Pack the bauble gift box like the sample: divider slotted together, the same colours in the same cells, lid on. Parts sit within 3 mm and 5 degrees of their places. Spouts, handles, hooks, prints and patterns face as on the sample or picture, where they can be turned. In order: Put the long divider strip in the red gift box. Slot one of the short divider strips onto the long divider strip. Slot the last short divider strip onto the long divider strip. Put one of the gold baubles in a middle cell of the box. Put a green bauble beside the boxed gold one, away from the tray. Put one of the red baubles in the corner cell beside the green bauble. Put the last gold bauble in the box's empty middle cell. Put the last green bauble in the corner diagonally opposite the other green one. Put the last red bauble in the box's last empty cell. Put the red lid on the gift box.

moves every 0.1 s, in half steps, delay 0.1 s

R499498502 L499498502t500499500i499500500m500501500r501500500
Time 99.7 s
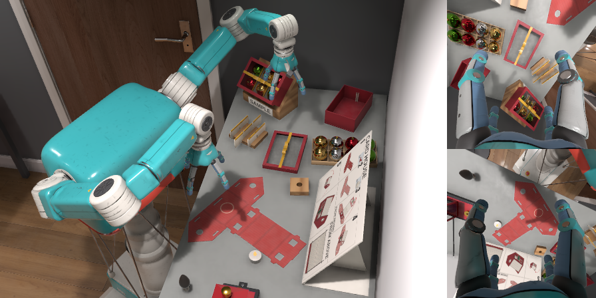C544 R461765498501600500561500579126t500427623i572500623m500572623r428500623e413724445 L525759586500600501438501421126t500573623i573500623m500427623r427500623e490733644

L497500492t500491500i491500500m500509500r509500500
L495506475t500488500i488500500m500512500r512500500
L492512451500502500500t500489500i489500500m500511500r511500500
L489518431t500492500i489500500m500511500r511500500
L489522417500502500500t500494500i489500500m500511500r511500500
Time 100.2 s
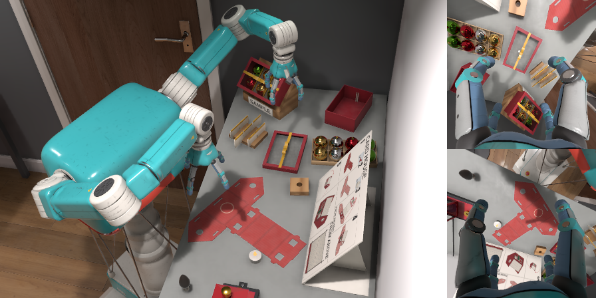C544 R461765498501600500561500579126t500427623i572500623m500572623r428500623e414724445 L524762579500600501437501422108t500561623i561500623m500439623r439500623e491731641

L486524409498504499500t500495500i489500500m500511500r511500500
L486524407498504499500t500495500i489500500m500511500r511500500
L485524408t500494500i489500500m500511500r511500500e520460431
L486524409498502499500t500492500i489500500m500511500r511500500
L487522408498504499500t500492500i488500500m500512500r512500500
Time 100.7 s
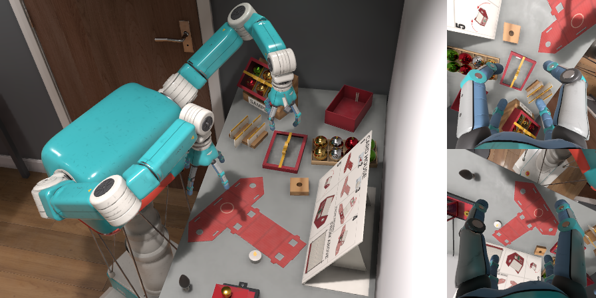C544 R461765498501600500561500579126t500427623i572500623m500572623r428500623e414724445 L520769554500600501436501423083t500552624i545500624m500455624r455500624e497721625

L487524408t500491500i488500500m500512500r512500500
L487526408498502499500t500492500i488500500m500512500r512500500
L487524412498504499500t500489500i487500500m500513500r513500500e512486416
L488520419t500488500i487500500m500513500r513500500
L490516434t500487500i487500500m500513500r513500500
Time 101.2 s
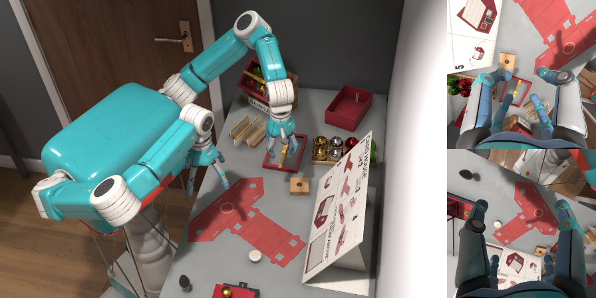C544 R461765498501600500561500579126t500427623i572500623m500572623r428500623e414724445 L517777529500600500433501426053t500538624i528500624m500472624r472500624e502715603

L491512452t500487499i493500499m500507499r507500499
L496506473500502500500t500487499i494500499m500505499r505500499
R497496501 Lt500496498i493500497m500507497r507500497
Lt500488494i478500489m500522489r522500489
Lt500496500i500500501m500501500r501500500
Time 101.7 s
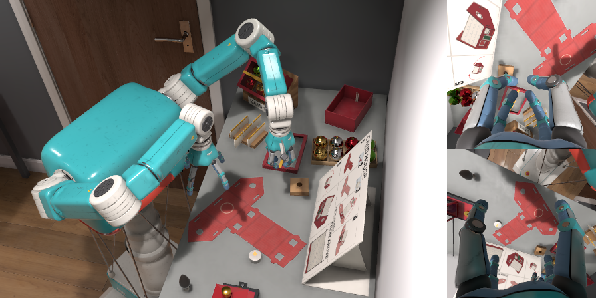C544 R461765498501600500561499579126t500427623i572500623m500572623r428500623e413724445 L515780520500600501433501426025t500522622i516500622m500484622r484500622e503715591

L497496501t500499502
Lt500502504i510500505
L497496501t500498499i497500498m500503499r503500499
L496494503t500498500i502500500m500498501r498500501
Lt500499500m500498501r498500501
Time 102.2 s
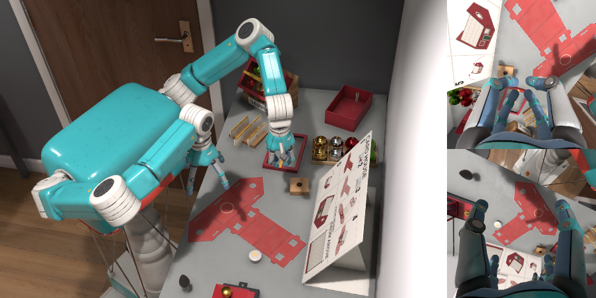C544 R461765498501600500561499579126t500427623i572500623m500572623r428500623e413724445 L515780520500600501432501426018t500517622i514500622m500486622r486500622e503715591

hold
hold
B500500502
B499500509
B498500520
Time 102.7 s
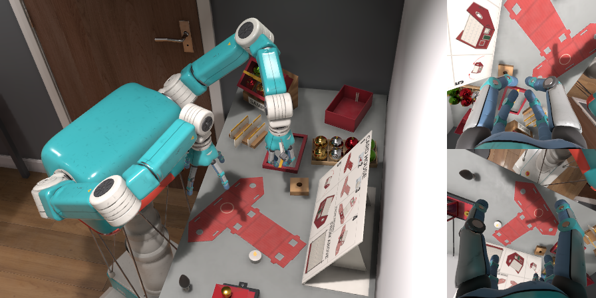C544 R462765498501600500561499580126t500427623i572500623m500572623r428500623e414724446 L515779520500600501433501426021t500517623i517500623m500483623r483500623e502715592

B498500531
L498496504 B497501541
R501498503 B496503549
L501498503 B495504557
B495506565
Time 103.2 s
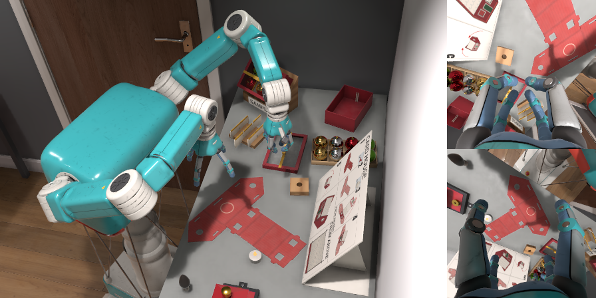C544 R465765508501600500550499587126t500427623i572500623m500572623r428500623e423724449 L515779537500600500443501418021t500517623i517500623m500483623r483500623e495715604

B494508572
B494510577
R500498500 B493512582
L499498502 B493515583
L499498502 B492518583
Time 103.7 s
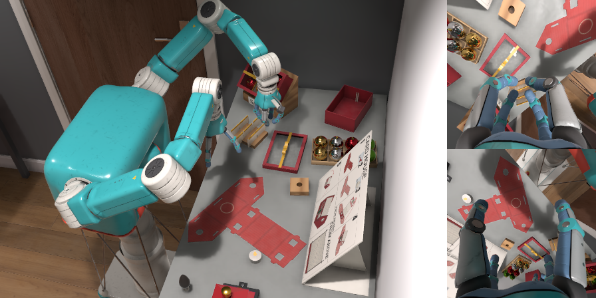C544 R468765528501600500525500597126t500427623i572500623m500572623r428500623e443724460 L509779570500600500467500406021t500517623i517500623m500483623r483500623e473715629

R499498502 L499498502498498499500 B492520584
B492523584
L500498500500500500500 B493526582
B494528579
R501498498 B496530576
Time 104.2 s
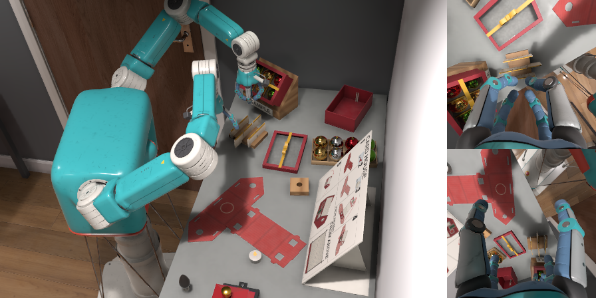C544 R466765549500600500499500600126t500427623i572500623m500572623r428500623e459724477 L494779600500600500493500400021t500517623i517500623m500483623r483500623e444715647

B498532568
B500534560
B502536546
B503538529
L503498499 B503539510
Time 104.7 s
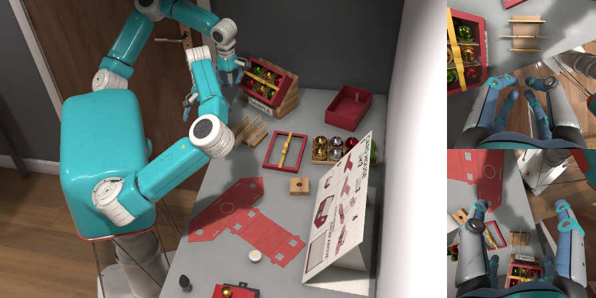C544 R461765565500600500478500598126t500427623i572500623m500572623r428500623e470724494 L478779621500600500514500401021t500517623i517500623m500483623r483500623e417715657

B503540501
L497494496
R496496498
hold
hold
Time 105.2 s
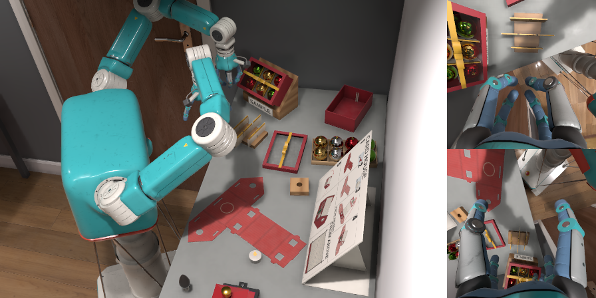C544 R462765565500600501478500597126t500427623i572500623m500572623r428500623e472724495 L479779621500600500515500401021t500517623i517500623m500483623r483500623e416715657

R497498501
hold
hold
L499500497 B500500500
L504510493
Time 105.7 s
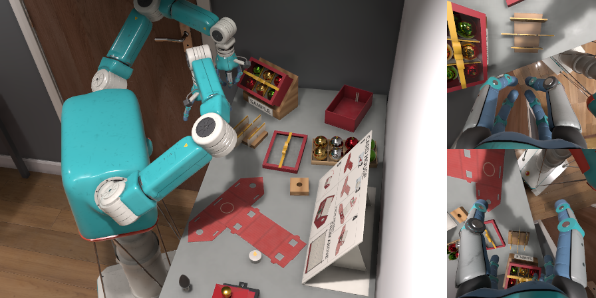C544 R462765565500600501478499598126t500427623i572500623m500572623r428500623e472724495 L479779621500600500514500401021t500517623i517500623m500483623r483500623e416715657

L509522487500500500500
R499496497 L524540472500504500500
L536558462500504500500
L535564459500504500500
L533566463
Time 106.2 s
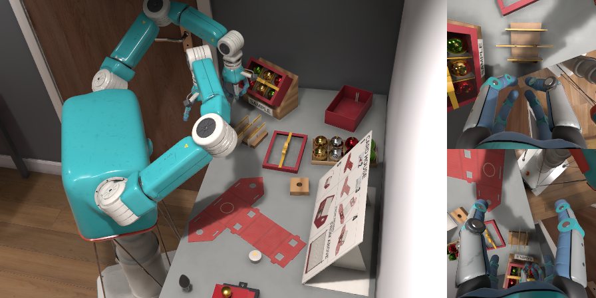C544 R462765565500600501478499598126t500427623i572500623m500572623r428500623e471724495 L485791614500600500512500401021t500517623i517500623m500483623r483500623e423718653

R499498502 L532566465500502500500
L531560467e543528466
L525544475501502498500
L515526481
L506512489
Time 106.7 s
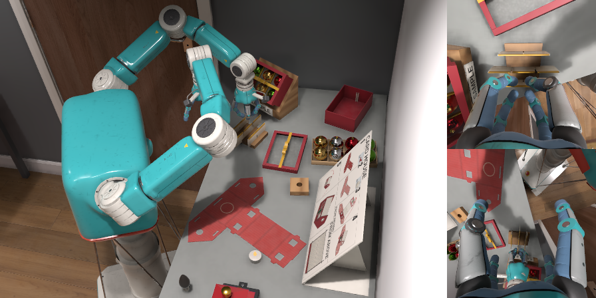C544 R462765565500600501478499597126t500427623i572500623m500572623r428500623e472725495 L493806605500600501510501401021t500517623i517500623m500483623r483500623e436726645

L501502498
hold
L497496501
hold
hold
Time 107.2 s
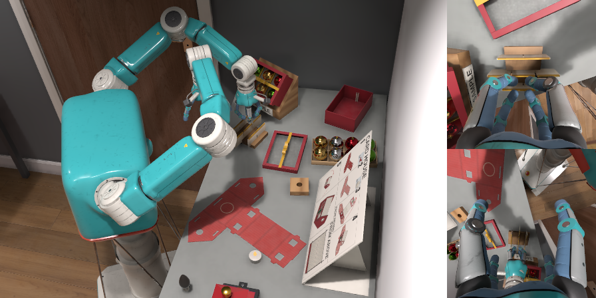C544 R462765565500600501478499597126t500427623i572500623m500572623r428500623e472725495 L494808605500600500510500401021t500517623i517500623m500483623r483500623e437728644

hold
L496518500
L491538500500498500500
L491546500
L494544499
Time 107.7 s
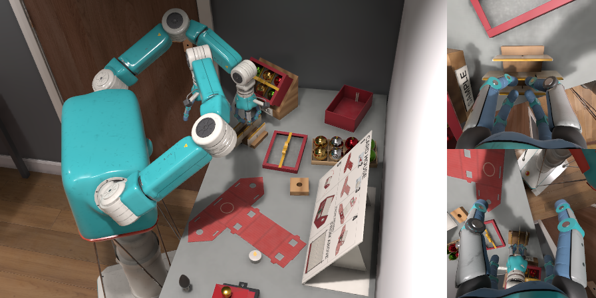C544 R462765565500600501478499597126t500427623i572500623m500572623r428500623e472725495 L493813605500600500511500401021t500517623i517500623m500483623r483500623e438729644

L496538498
L498528499
L497514501
L498502499
L498498499
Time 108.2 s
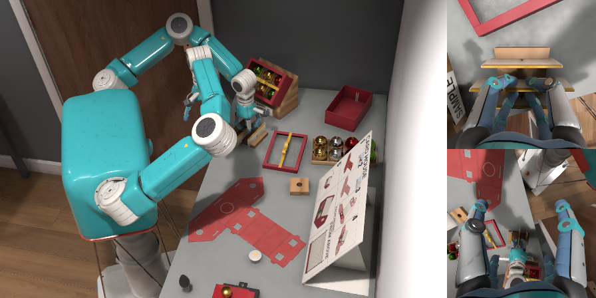C544 R462765565500600501478499597126t500427623i572500623m500572623r428500623e472725495 L492821605500600500511500401021t500517623i517500623m500483623r483500623e440734644

hold
hold
hold
hold
L499496502
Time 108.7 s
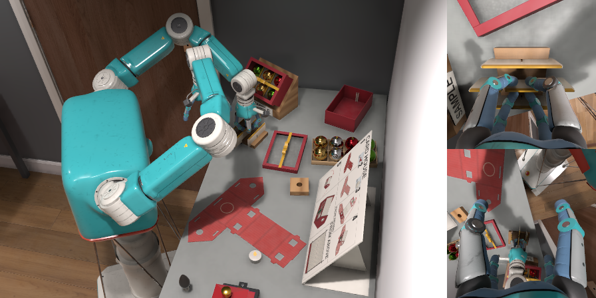C544 R462765565500600501478499597126t500427623i572500623m500572623r428500623e472725495 L492821605500600500511500401021t500517623i517500623m500483623r483500623e440734644

hold
hold
L498498499
hold
Lt500495500i496500500m500505500r505500500
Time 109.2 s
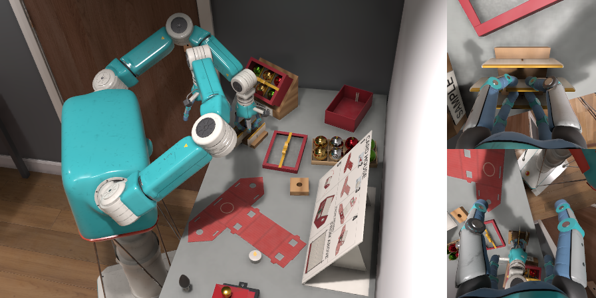C544 R462765565500600501478499597126t500427623i572500623m500572623r428500623e472725495 L492821605500600500511500401021t500517623i517500623m500483623r483500623e440734644

hold
Lt500495500i495500500m500505500r505500500
Lt500495500i495500500m500505500r505500500
Lt500495500i495500500m500505500r505500500
Lt500495500i495500500m500505500r505500500
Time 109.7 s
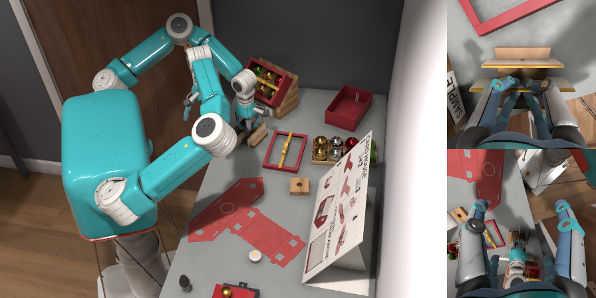C544 R462765565500600501478499597126t500427623i572500623m500572623r428500623e472725495 L492821605500600500511500401009t500511623i512500623m500489623r489500623e440734644

Lt500500499i495500500m500506500r506500500
Lt500499499i498500499m500502499r502500499
Lt500488493i484500490m500517489r517500489
Lt500477485i471500476m500530475r530500475
Lt500472478i464500465m500537464r537500464
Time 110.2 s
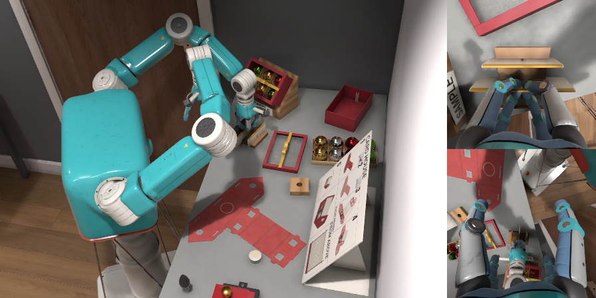C544 R462765565500600501478499597126t500427623i572500623m500572623r428500623e472725495 L492821605500600500511500401001t500507622i508500622m500493623r493500623e440734644

Li465500467
L498492499t500475479m500535466r535500466
L498482499t500475480
L498470499
L498456499e489476499
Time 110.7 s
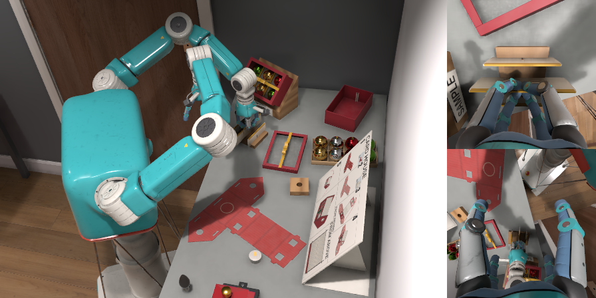C544 R462765565500600501478499597126t500427623i572500623m500572623r428500623e472725495 L492819605500600500511500401000t500506622i507500622m500493622r493500622e440733644

L498436499e485466499
L498414499e478462502
L498398499e474458502
L497392501e474458498
L498388499e475460496
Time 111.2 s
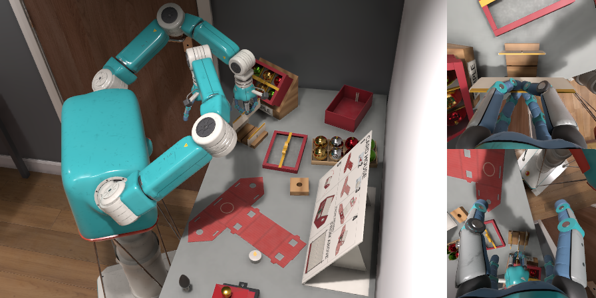C544 R462765565500600501478500597126t500427623i572500623m500572623r428500623e472724495 L492798605500600500511500401000t500506622i507500622m500493622r493500622e435724644

L498390499e477464492
L498390499e481466490
L497396501e482468486
L498410499
L498434499
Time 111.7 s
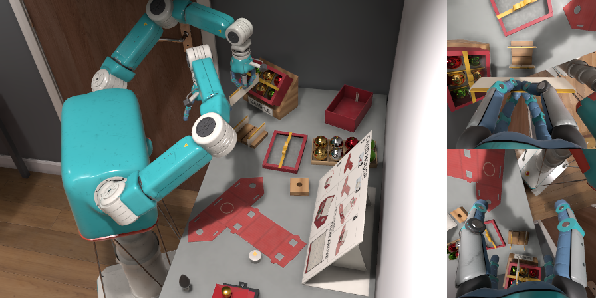C544 R462765565500600501478499597126t500427623i572500623m500572623r428500623e472724495 L492770605500600500511500401000t500506622i507500622m500493622r493500622e429714642

L498460499
hold
hold
hold
hold
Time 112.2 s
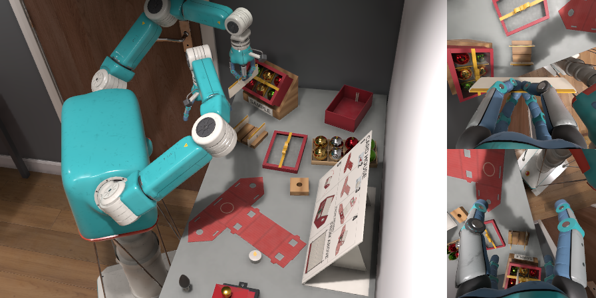C544 R462765565500600501478500597126t500427623i572500623m500572623r428500623e472724495 L492763605500600501511501401000t500506622i507500622m500493622r493500622e428712640

B500500499
B503500493
B507500481
B511499465
R499498497 L501496498 B516498452
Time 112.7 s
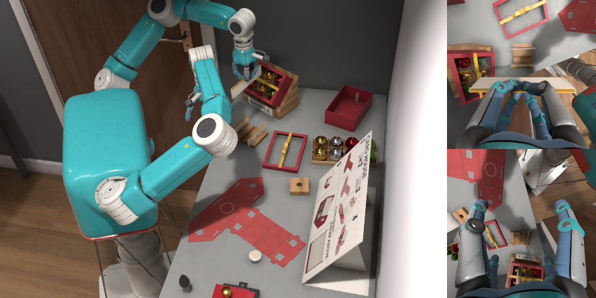C544 R464765564500600500481500598126t500427623i572500623m500572623r428500623e472724494 L496763602500600500508500400000t500506622i507500622m500493622r493500622e431712640

L502496496 B520497444
L504500497 B523495438
R501498498 B525493436
B527490442
B527488449
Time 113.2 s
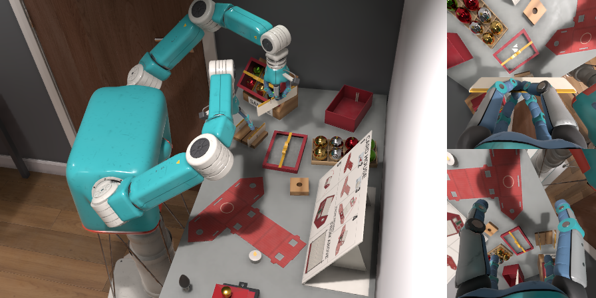C544 R482765541501600501510499599126t500427623i572500623m500572623r428500623e469724471 L523763568500600501479501402000t500506622i507500622m500493622r493500622e474712622

B526486450
B524484456
B521481463
B517479472
B513477483
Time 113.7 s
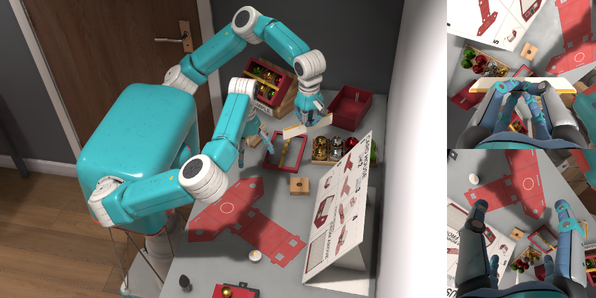C544 R493765521500600500532499595126t500427623i572500623m500572623r428500623e465724458 L540763539500600501458501409000t500506622i507500622m500493622r493500622e501712604

B509476496
B504474509
R495496506 L495494506
hold
hold
